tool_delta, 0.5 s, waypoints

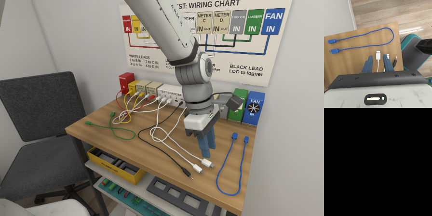R 114 335 346, 21 97 -15, -59 1 -81, 30. Base. Camera 398, -2 50 87, 100 5 0

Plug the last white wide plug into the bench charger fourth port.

R479500548498475509497 B500500500
